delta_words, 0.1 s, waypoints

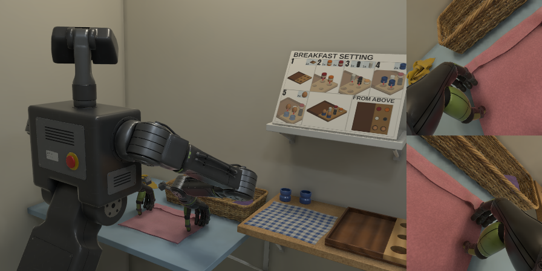R -23 691 1423, -1 100 1, 53 0 85, 45, tips 15 17 124, 21 77 125, 4 77 125, -12 77 122, -28 79 110. L -227 683 1541, -1 100 -2, -53 -2 -85, 45, tips 15 -17 124, 21 -77 125, 4 -77 125, -12 -77 122, -28 -79 109. Base. Camera 707, 1 23 97, 100 -2 0

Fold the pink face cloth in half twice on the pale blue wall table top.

R down 4 near 1 tipnear 1 close 1t501500501i499501501m500502501r500501500l500500500 L down 6 away 2 tipaway 0 open 1t500500500i500500500m500500500l500501500 B500500500
